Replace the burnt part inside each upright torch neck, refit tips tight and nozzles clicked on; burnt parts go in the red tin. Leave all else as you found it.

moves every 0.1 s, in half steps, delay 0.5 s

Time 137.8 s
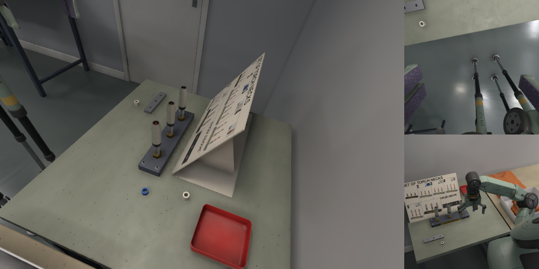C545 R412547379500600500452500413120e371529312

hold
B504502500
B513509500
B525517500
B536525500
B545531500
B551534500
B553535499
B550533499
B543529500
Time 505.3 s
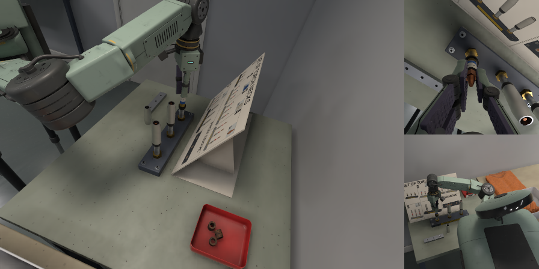C545 R495591392500600500528500404011e443554322

R499500502500612500500e496490501
R502500501500614500500e498494501
R502500501500614500500e500500500
R502500501500614500500e500500500
R502500501500612500500e502506499
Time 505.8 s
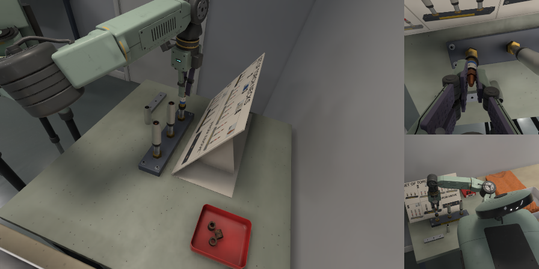C545 R495591392500600500438500421010e439546323

R502500501500614500500
R502500501500612500500e502504501
R502500501500614500500e500500500
R500500500500614500500e504510499
R500500500500612500500e498498499
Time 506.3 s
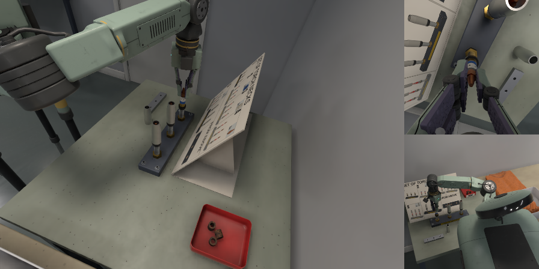C545 R495591392500600500401500511010e439545323

R500500500500612500500e500500500
R500500500500614500500e499496502
R501500498500614500500e502506499
R501500498500612500500e500500500
R500500500500614500500e498494501
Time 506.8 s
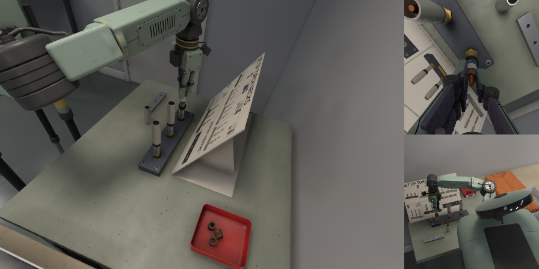C545 R495591392500600500464500593010e439546323

R500500500500614500500e500500500
R500500500500614500500e500500500
R500500500500614500500e502506499
R500500500500612500500
R500500500500606500500
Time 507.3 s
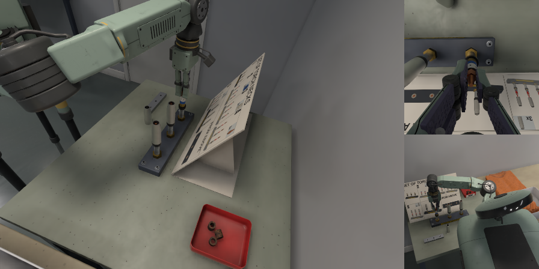C545 R495591392500600500559500580010e439545323

R498500499500568500500
hold
hold
hold
R500500500502500501510
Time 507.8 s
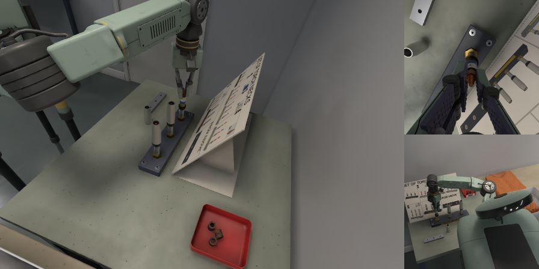C545 R495591392500600500600500503010e438543324

hold
hold
hold
R500500500498474499500e509514498
R500500500498432499500
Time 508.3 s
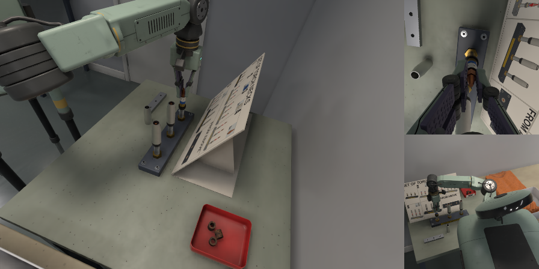C545 R495591392500600500598500482012e437542324

R500500500500400500500
R500500500500388500500
R500500500500388500500
R499500502500388500500
R500500500500386500500e516538501
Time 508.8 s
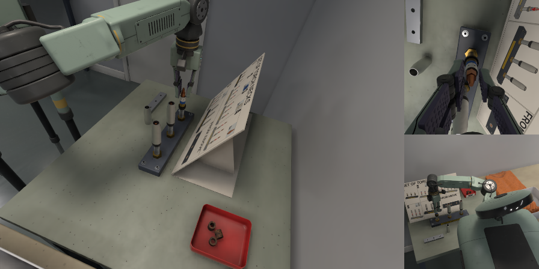C545 R495591392500600500600500503021e439544323

R500500500500386500500e510524501
R500502500500388500500e502504501
R500500500500386500500
R498500499500388500500e500498500
R500500500500388500500e498498499
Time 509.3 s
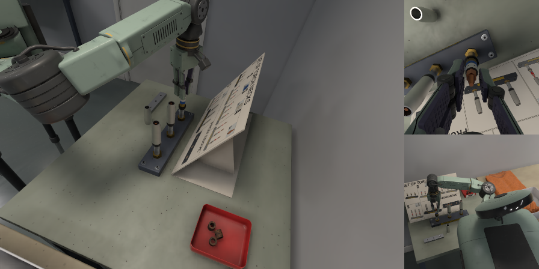C545 R495591392500600500551500586021e442553322

R500500500501386498500e498496499
R499500502501388498500e498496499
R500500500500388500500
R500500500500388500500e500500500
R500500500500388500500e498498499
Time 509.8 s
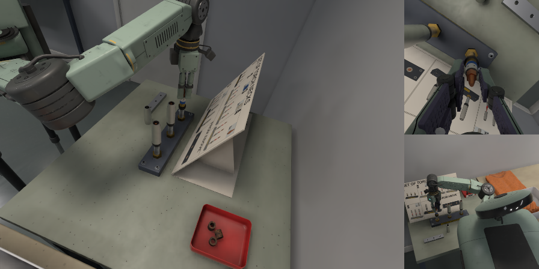C545 R495591392500600500455500589021e443554323

R500500500500388500500
R500500500500386500500e498498499
R502500501500386500500
R500500500500388500500e494490498
R500500500500386500500e498496499
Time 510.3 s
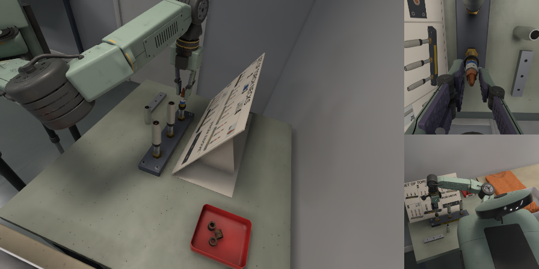C545 R495591392500600500401500510021e443554322

R501500498500386500500
R500500500500384500500e498498499
R500500500500386500500
R498500499501388498500e500498500
R499500502500412500500e496490499
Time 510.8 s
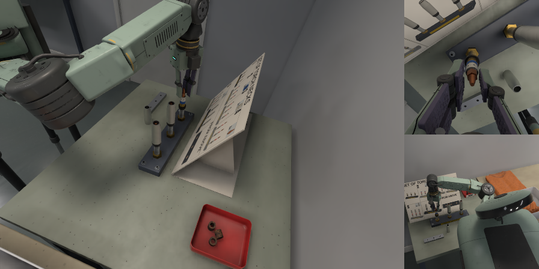C545 R495591392500600500438500422021e443554323

R500500500500454500500
hold
hold
R501500498500500500479
hold
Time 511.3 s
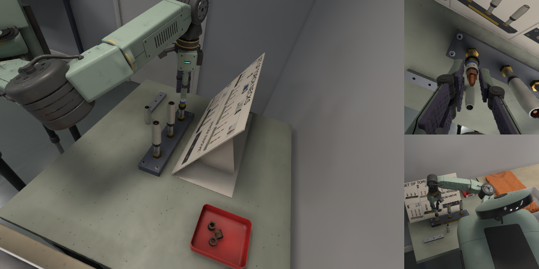C545 R495592392500600500529500404021e443554322

hold
hold
hold
hold
hold
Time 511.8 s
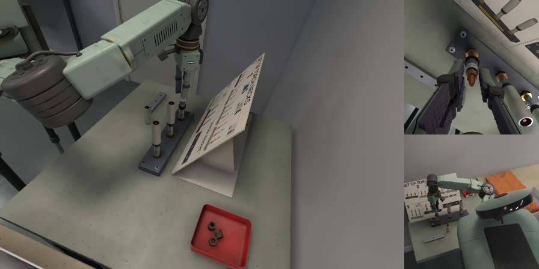C545 R495591392500600500534500406013e442553322

hold
hold
hold
R499500502500524500500
R499500502500568500500
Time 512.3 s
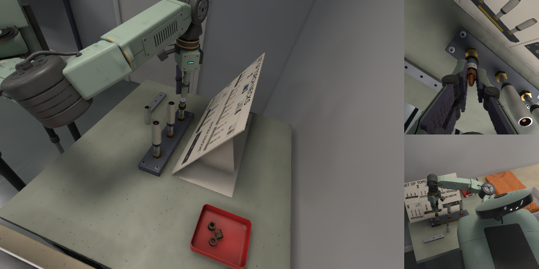C545 R495591392500600500534500406011e442553322

R499500502500602500500
R500500500500612500500e482462503
R500500500500614500500
R500500500500614500500e493486502
R500500500500614500500
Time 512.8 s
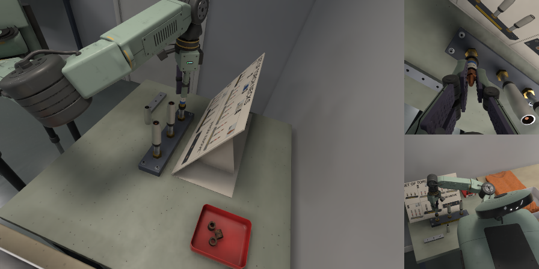C545 R495591392500600500505500400010e442552322

R502500501500612500500e502502501
R502500501500614500500e500500500
R502500501500614500500e504510499
R502500501500614500500e500500500
R502500501500614500500e500498500
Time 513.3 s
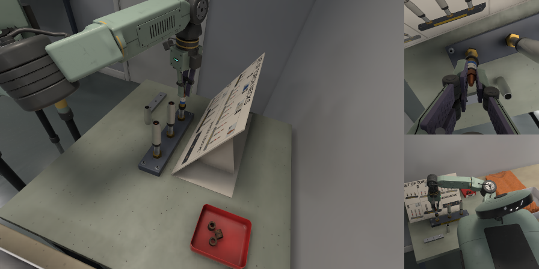C545 R495591392500600500424500435010e439545323

R502500501500614500500e500498500
R502500501500614500500e500502500
R500500500500612500500e502504501
R500500500500616500500
R500500500500616500500e499500498
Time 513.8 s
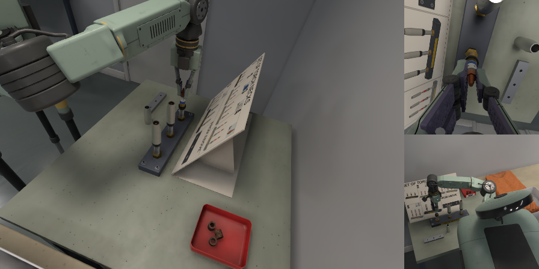C545 R495591392500600500404500529010e439545323

R501500498500614500500e502502501
R501500498500612500500e503510497
R500500500500612500500
R500500500500614500500e500502500
R500500500500614500500e500502500
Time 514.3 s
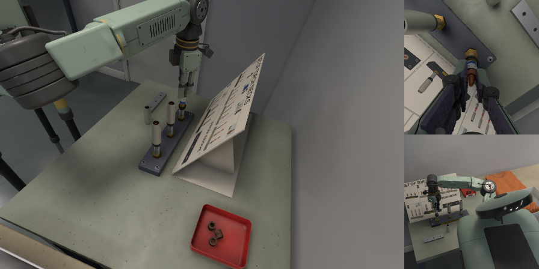C545 R495592392500600500474500597010e439545323

R500500500500614500500e505510497
R500500500500616500500e501500498
R500500500500614500500
R498500499500612500500e498496501
R498500499500590500500
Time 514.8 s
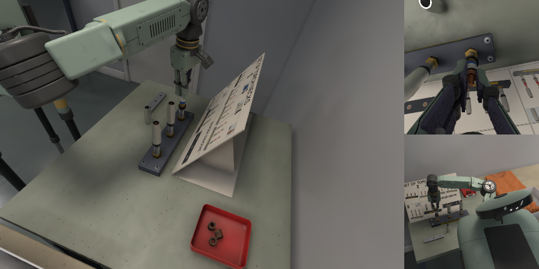C545 R495592392500600500567500574010e439545323

R498500499500548500500
hold
hold
hold
R500500500500498500510
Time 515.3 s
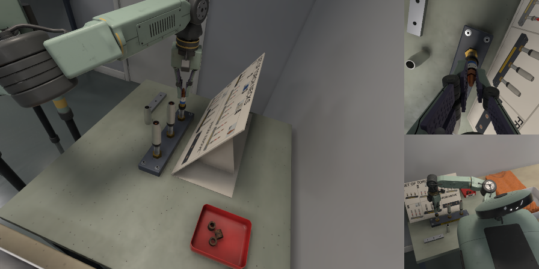C545 R495592392500600500599500487010e438544323

hold
hold
hold
hold
hold
R500500500500476500500
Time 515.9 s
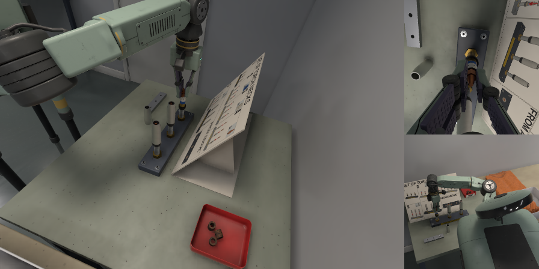C545 R495592392500600500598500481015e438544323

R500500500500436500500e512528495
R500500500500404500500
R500500500500390500500
R499500502500390500500
R499500502500390500500
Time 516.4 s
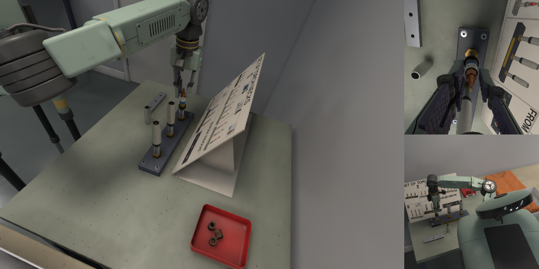C545 R495592392500600500599500487021e438544323

R500502500500390500500
R501502498500388500500e502506499
R500500500500390500500
R500498500500390500500e498492501
R499500502500390500500
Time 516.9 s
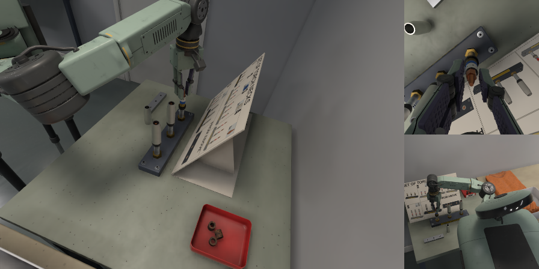C545 R495591392500600500571500571021e442553322

R500500500500388500500e502504501
R500500500500390500500e496494499
R500500500501390498500
R498500499501390498500e499502498
R500500500500390500500e498496499
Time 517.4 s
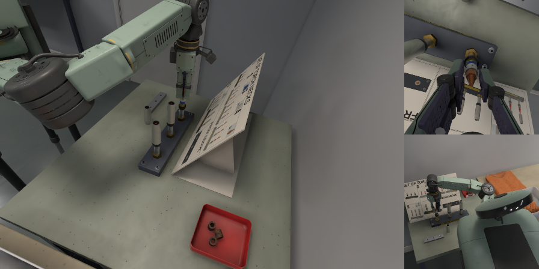C545 R495592392500600500480500598021e443554323

R500500500500412500500
R500500500500454500500
R500500500500488500500
hold
R500500500500500500479
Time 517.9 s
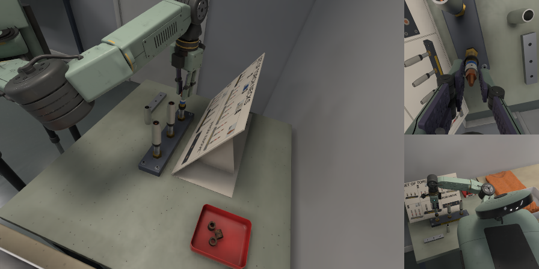C545 R495592392500600500404500529021e443554322

hold
hold
hold
hold
hold
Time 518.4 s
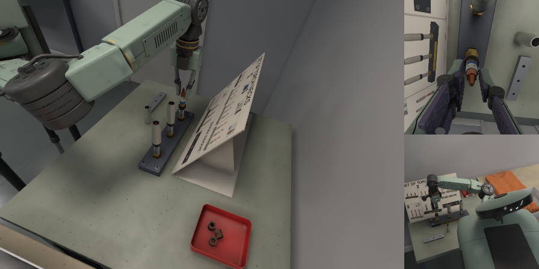C545 R495592392500600500402500518020e443554322

hold
hold
R500500500500522500500
R502500501500562500500
R502500501500592500500
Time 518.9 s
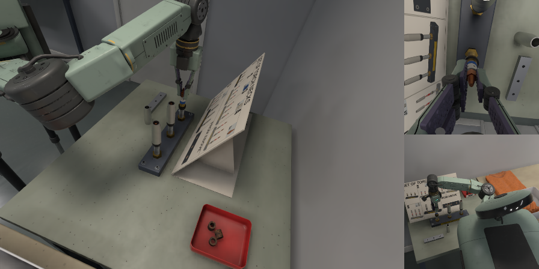C545 R495592392500600500402500518011e443555322

R500500500500604500500
R500500500500606500500
R500500500500604500500
R500500500500606500500e495486503
R500500500500602500500e499496502
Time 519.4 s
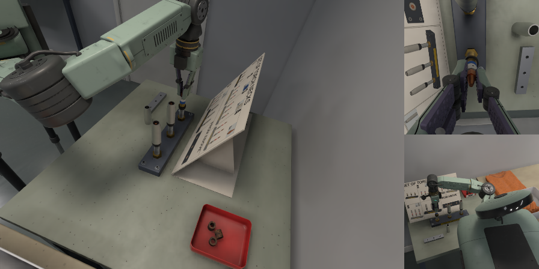C545 R495592392500600500421500561010e442552322

R500500500499604502500
R500500500499606502500e501498502
R501500498499604502500
R500500500500606500500e504508499
R500500500500582500500e504510499
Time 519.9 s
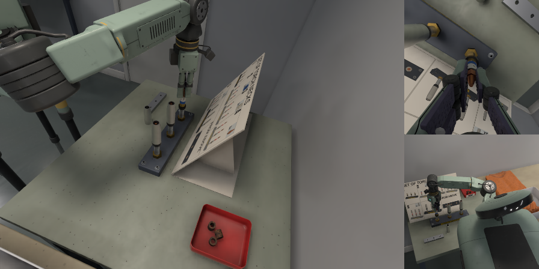C545 R495592392500600500491500600010e439546323

R498500499499548502500
hold
hold
R498500499500500500515
hold
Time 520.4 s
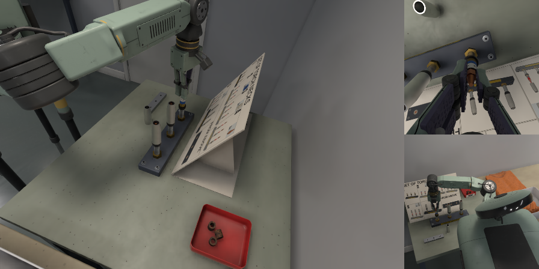C545 R495592392500600500571500571011e439546323

hold
hold
hold
hold
hold
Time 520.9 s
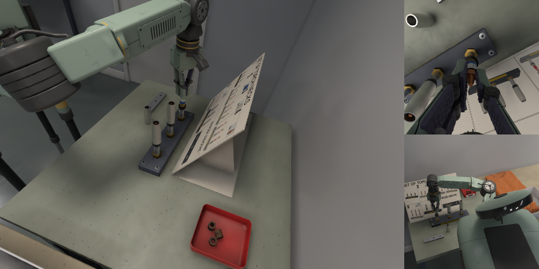C545 R495592392500600500575500566015e439546323

hold
R500478500
R498456499500500500516
R492442500
R480444498
R457466496500496500500
R434494491500494500500
